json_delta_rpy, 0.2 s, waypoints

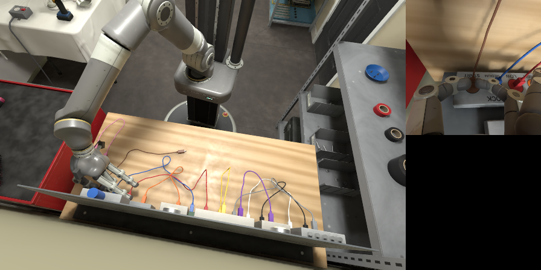R 713 -167 911, 45 15 -88, -19 98 7, 6, tips 0 -16 157, 30 124 157, 0 13 160, -30 127 154. Base. Camera 759 216 1666, -45 -11 -89, -30 95 3

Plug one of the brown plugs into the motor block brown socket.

{"arm": {"position": {"x": -1.9, "y": -0.4, "z": -0.1}, "rotation": {"roll": 0.0, "pitch": 0.1, "yaw": -0.3}, "grip": 0.00, "thumb": {"thumb_x": 0.0, "thumb_y": -1.0, "thumb_z": 0.0}, "index": {"index_x": 0.0, "index_y": 0.4, "index_z": -0.7}, "middle": {"middle_x": 0.0, "middle_y": 0.0, "middle_z": 1.0}, "ring": {"ring_x": 0.0, "ring_y": 1.2, "ring_z": -1.3}}}
